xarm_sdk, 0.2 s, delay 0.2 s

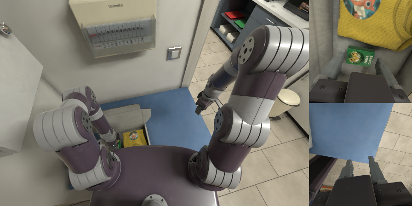R 360 -252 288, 0 0 -100, 60 -80 0, 40. L 250 253 38, 0 0 -100, -97 -26 0, 80. Base. Head 0 58. Camera 12 0 915, 53 0 -85, 0 -100 0
right.set_servo_cartesian([360.1, -252.3, 287.7, 180.0, 0.1, 37.1])
right.set_gripper_position(366)
left.set_servo_cartesian([249.9, 252.7, 38.0, -179.9, 0.1, -75.1])
left.set_gripper_position(727)
base.move(0.0, 0.0, 0.0)
head.move(0.0, 58.0)

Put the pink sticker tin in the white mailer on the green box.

right.set_servo_cartesian([359.9, -252.3, 287.8, 180.0, 0.0, 37.1])
left.set_servo_cartesian([248.3, 250.9, 110.1, -179.9, 0.2, -75.1])
base.move(0.1, 0.0, 0.0)
